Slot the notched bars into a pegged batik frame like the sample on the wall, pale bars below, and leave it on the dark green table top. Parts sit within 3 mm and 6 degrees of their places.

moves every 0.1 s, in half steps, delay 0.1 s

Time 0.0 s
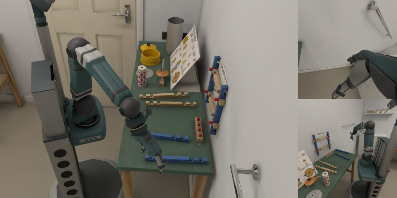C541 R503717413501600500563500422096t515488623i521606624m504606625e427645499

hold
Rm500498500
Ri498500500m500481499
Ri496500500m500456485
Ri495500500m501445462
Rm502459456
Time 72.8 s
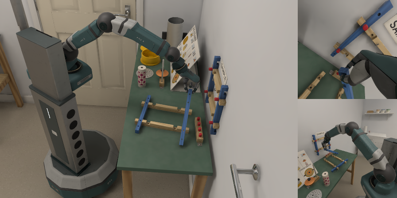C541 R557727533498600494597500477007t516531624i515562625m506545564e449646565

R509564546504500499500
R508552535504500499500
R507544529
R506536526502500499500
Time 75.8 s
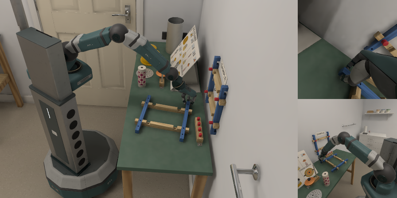C541 R561767553500600502597500477007t516531624i515562625m506545564e462663570

R500500502500500500500
hold
R500500500
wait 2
Rt500505499i501496499
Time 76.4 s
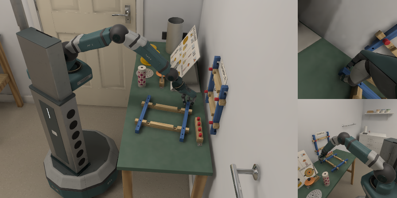C541 R561767553500600502597500477007t515531624i515562625m506545564e462663570

R500498500t500502500i500499500
Rt500499500i500501500
Rt500497500i500503500
Rt500495500i500505500
Rt500494500i500506500m500500502
Rt500497500m500497505
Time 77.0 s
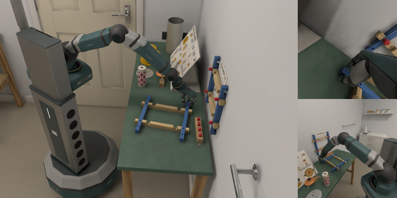C541 R561767553500600502597500477014t515527624i516566625m506545564e462663570

Rm500500506
R500492500m500500506
R500472500m500500505
R499456498500502500500t500501500i500499500m500500504
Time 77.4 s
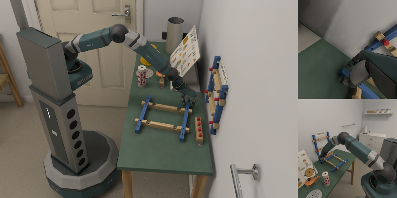C541 R561766553500600502597500477017t515525624i516570625m506544571e462663570

R498456493502506499500t500505499i500495499m500500501
R496456483507514498500t500501500i500499500m500500501
R493446461513526497500t500503499i500496499m500500499
R494440443520536493500t500499500i499500500m500500501
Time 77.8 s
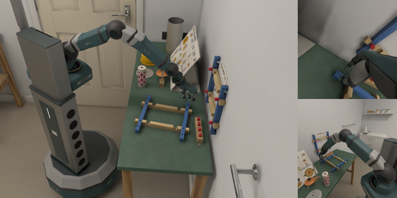C541 R561756550502600505595500470013t515527624i516567625m507543574e459658570

R502448428523544489500t500503500i500496500m500500499
R510464420524548486500t500504499i500496499m500500497
R517478416525548482500t500500501i500499501m500500501
R521496419523546481500t500500501i500499500m500500502
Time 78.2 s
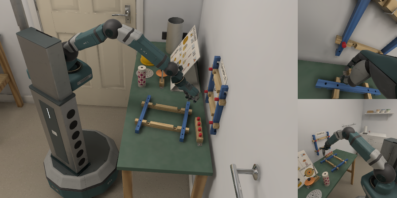C541 R562746538513597518583500444009t515529623i515564625m507543572e455654564

R523522425521540481500t500498501i500502501
R520540437518532480500i500501500
R513544458510522484500
R506534477506512491500
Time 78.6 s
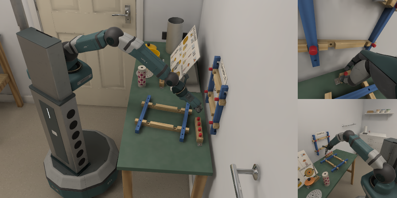C541 R568751521535590527561500421011t515528624i515565626m507543574e457661558

R502518490
hold
hold
hold
hold
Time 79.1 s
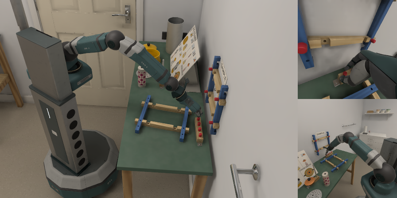C541 R568754520538588527558500419011t515528624i515565625m507543574e458665556

R507512489500502500500
R511524480t500505500i500495500
R508532484t500504499i500496499m500500499
R504532493t500504500i500496500m499500500
